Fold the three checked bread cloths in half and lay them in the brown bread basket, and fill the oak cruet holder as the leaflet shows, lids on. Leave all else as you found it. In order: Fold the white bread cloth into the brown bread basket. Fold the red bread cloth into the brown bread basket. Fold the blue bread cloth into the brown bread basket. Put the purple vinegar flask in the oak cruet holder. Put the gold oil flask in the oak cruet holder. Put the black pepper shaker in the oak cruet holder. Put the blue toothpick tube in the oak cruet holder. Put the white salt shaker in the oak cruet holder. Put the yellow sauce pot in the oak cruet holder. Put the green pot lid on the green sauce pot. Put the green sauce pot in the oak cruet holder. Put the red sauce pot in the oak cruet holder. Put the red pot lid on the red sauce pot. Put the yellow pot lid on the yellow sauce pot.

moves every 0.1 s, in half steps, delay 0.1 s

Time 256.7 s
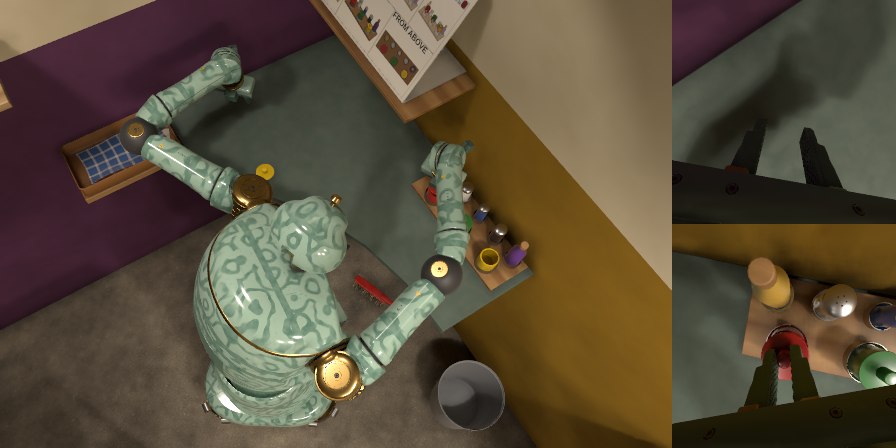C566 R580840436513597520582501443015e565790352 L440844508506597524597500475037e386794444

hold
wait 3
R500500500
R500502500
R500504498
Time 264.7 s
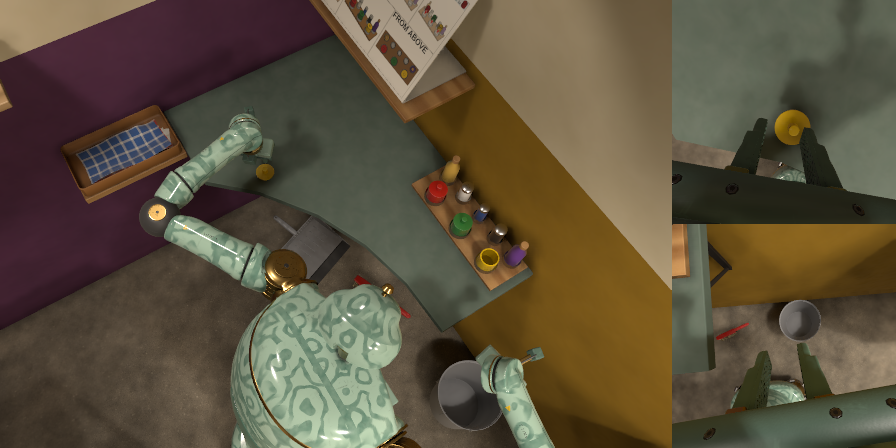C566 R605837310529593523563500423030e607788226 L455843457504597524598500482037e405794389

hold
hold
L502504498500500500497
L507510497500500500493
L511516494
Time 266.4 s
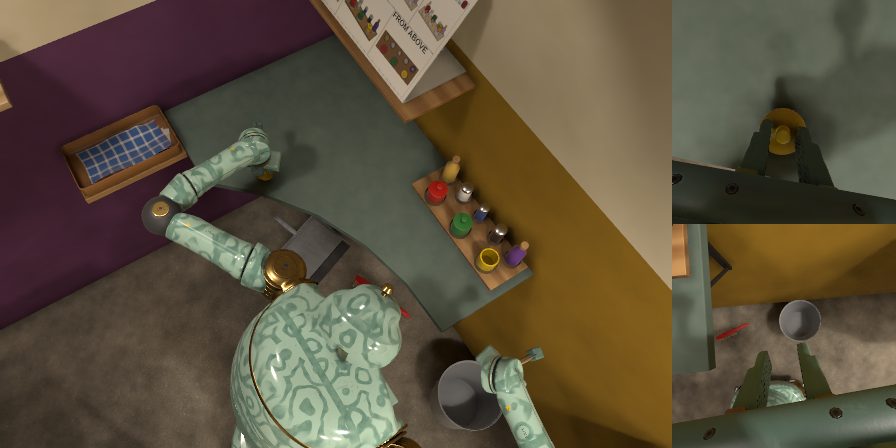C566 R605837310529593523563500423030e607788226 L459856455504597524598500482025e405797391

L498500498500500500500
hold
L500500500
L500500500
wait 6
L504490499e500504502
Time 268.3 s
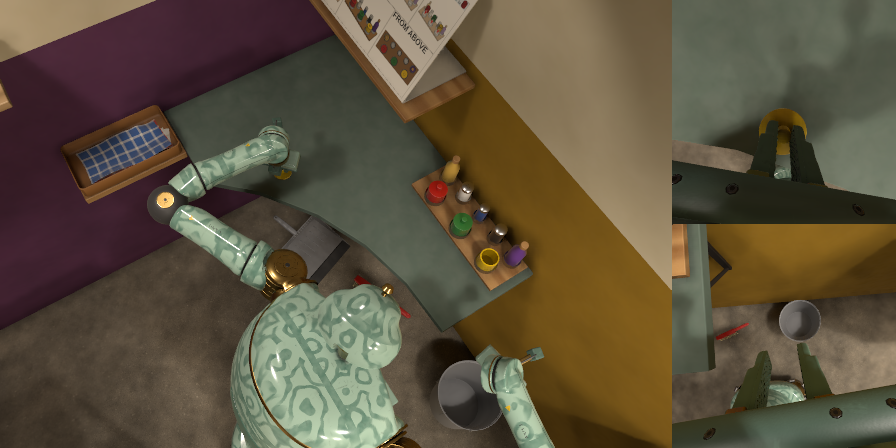C566 R605837310529593523563500423030e607788226 L474846449506597524597500475014e409793397

L576492469500514500500
L576492469498514500500
L576492469498514500500
L574492469500514498500e544518553
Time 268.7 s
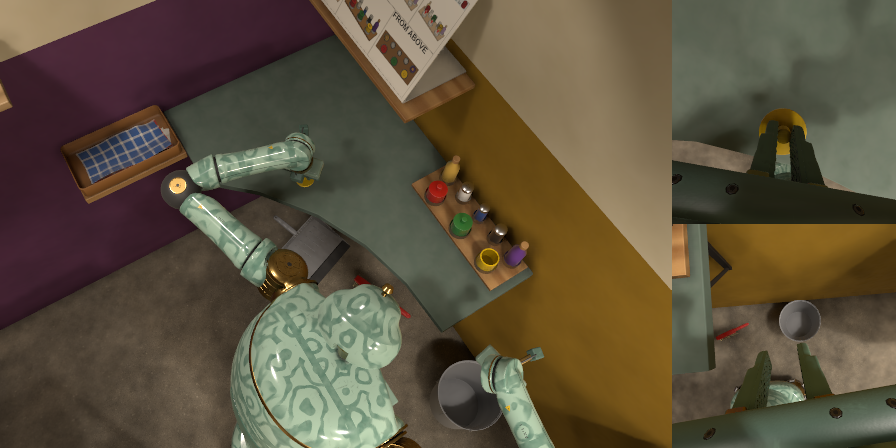C566 R605837310529593523563500423030e607788226 L490844442508597523594500465014e415793406

L576492469500514498500
L576492469500514498500
L576494469500512500500
L574492467498512500500
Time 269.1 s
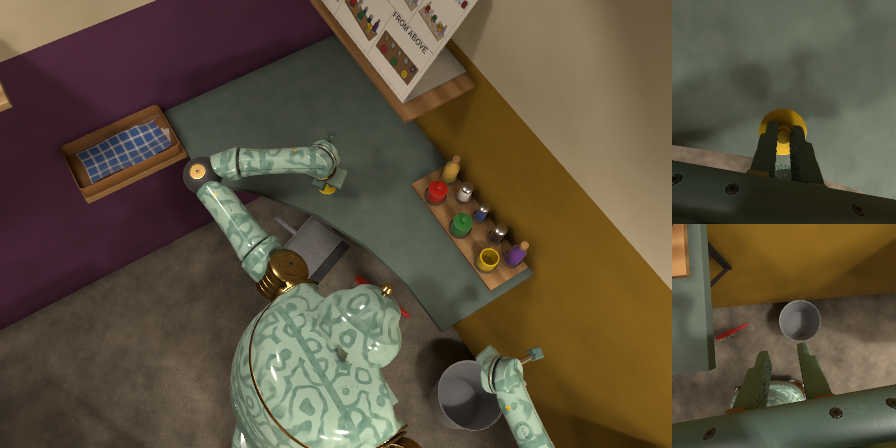C566 R605837310529593523563500423030e607788226 L505842436511597522590500456014e426797418

L576492467498514500500
L574492469500514498500
L574494467500514498500
L573492463500514500500
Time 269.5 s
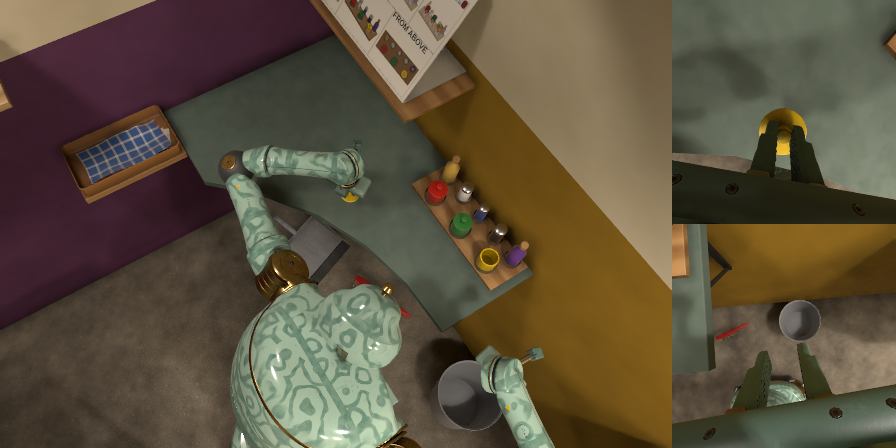C566 R605837310529593523563500423030e607788226 L521841429513597521585500447014e444809430

L571494460500514500500e596524523
L569494456500516500500e584502517
L568494454500516500500e579490512
L564494451500516498500e576486506
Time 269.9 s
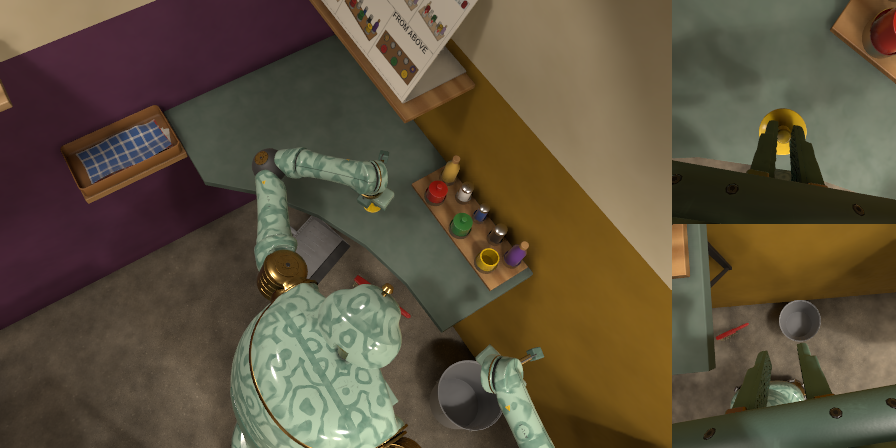C566 R605837310529593523563500423030e607788226 L536840420515597519578501438014e465815435

L562494449500516498500e575486501
L562494449500516498500e573486499
L564494449498516500500
L562496449498516500500
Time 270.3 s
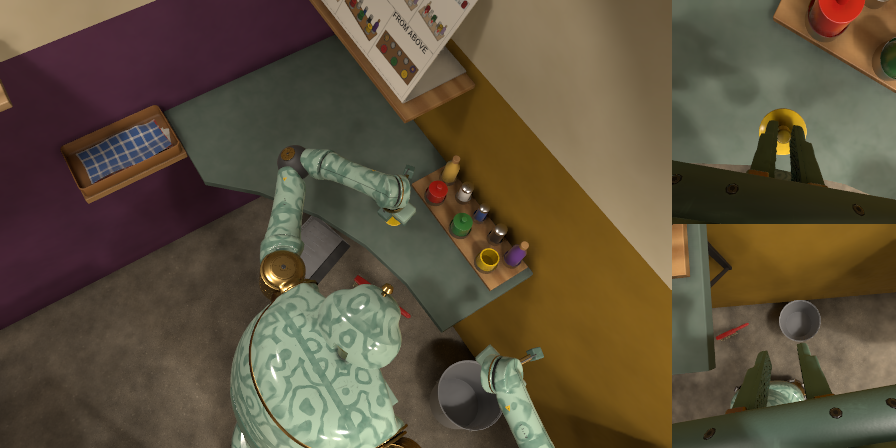C566 R605837310529593523563500423030e607788226 L550839410517597518571501429014e481812436

L562496449500516498500
L562494449500516498500
L562494449500516500500
L562496449498516500500
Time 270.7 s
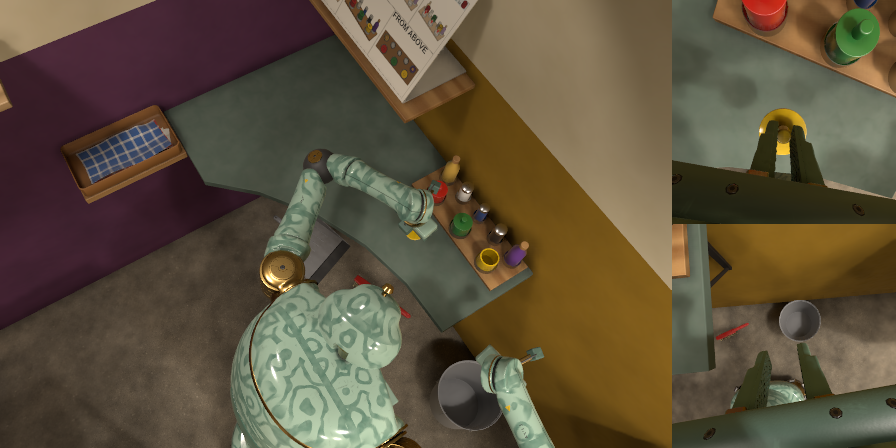C566 R605837310529593523563500423030e607788226 L563838399518597515562501421014e498811433

L564496449498516498500e565494472
L564494451500514498500e563494469
L562492451500516498500
L564496453500516498500
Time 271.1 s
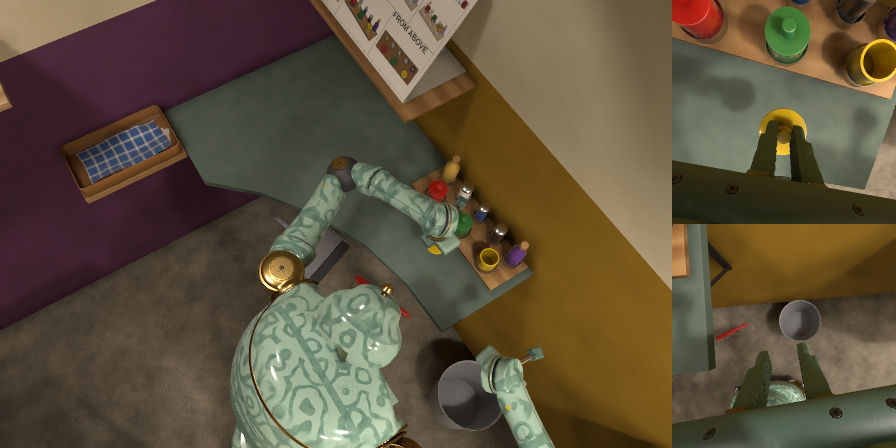C566 R605837310529593523563500423030e607788226 L577837388520597513553501415014e513810426

L569496458500514498500
L572498468500512500500
L572500477500510500500
L565502486500508498500
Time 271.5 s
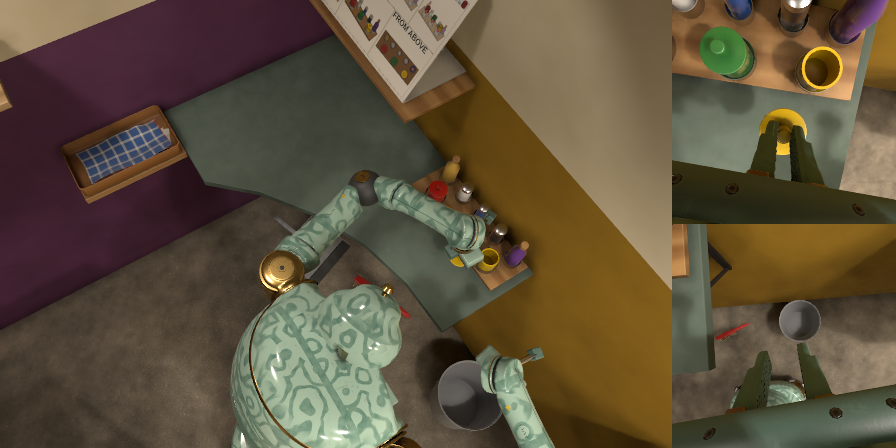C566 R605837310529593523563500423030e607788226 L592837380521597511544501410014e526811417

L554500492e536520461
L541498496498502498500
L529500498498502498500
L514498500500502498500
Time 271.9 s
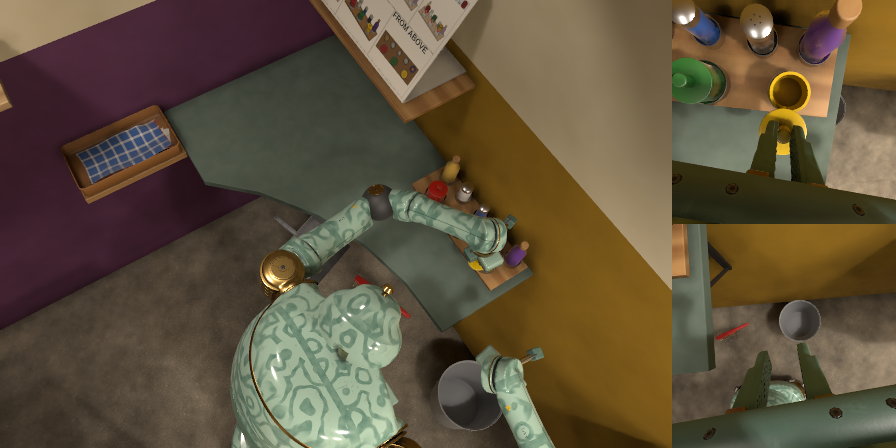C566 R605837310529593523563500423030e607788226 L603837378522597510541500409014e535814408

L504498501
hold
hold
L504500503
L509500505
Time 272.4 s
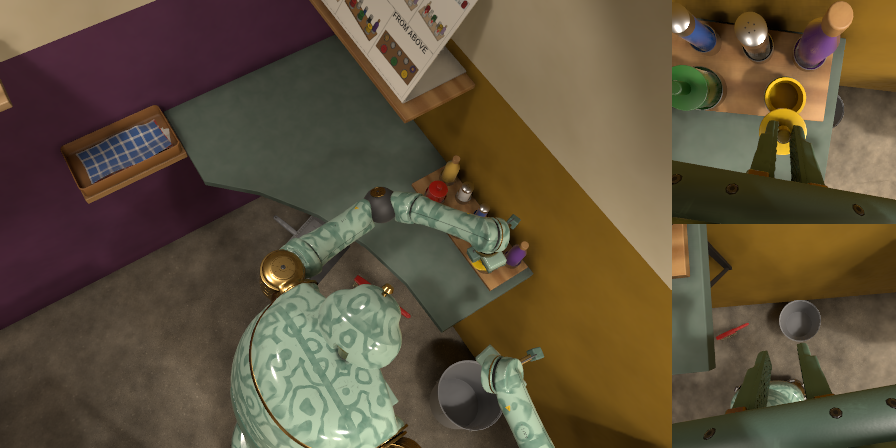C566 R605837310529593523563500423030e607788226 L604837378522597510540500408014e536814407

L519500511
L524500514
L524502514
L522504514
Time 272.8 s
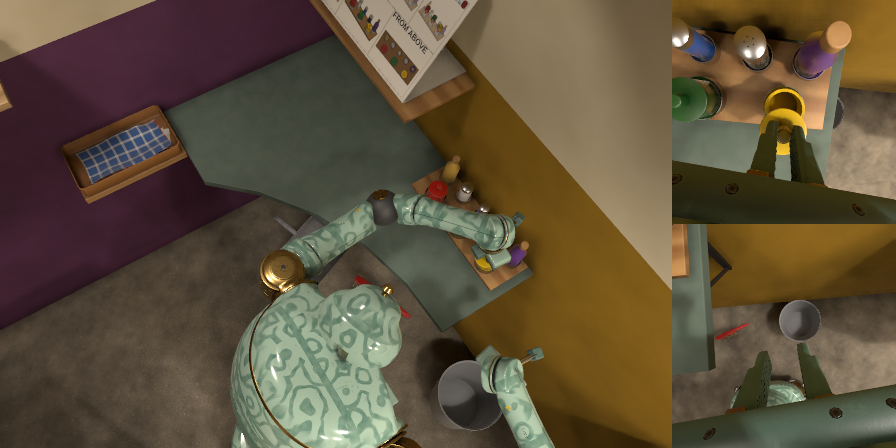C566 R605837310529593523563500423030e607788226 L608837380522597509540500408014e538815405

L517508511
L509510505
L504506503
hold
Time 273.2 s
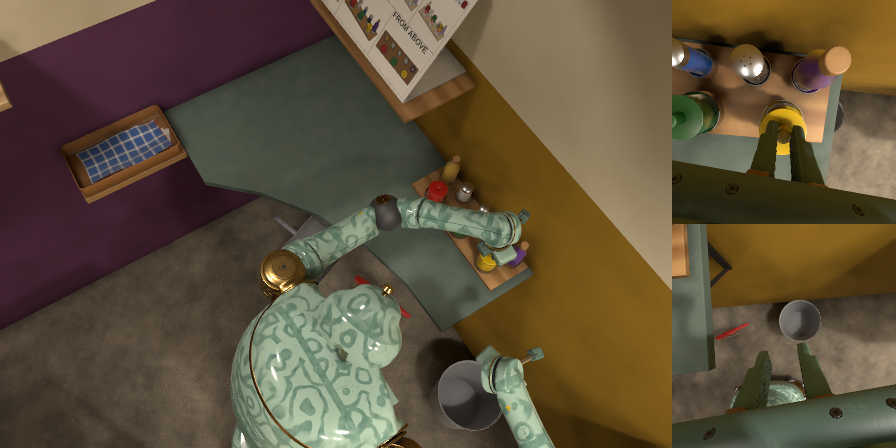C566 R605837310529593523563500423030e607788226 L612839383522597510540500408014e539817402

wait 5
L498498500
hold
hold
hold
L498500498
L498502498
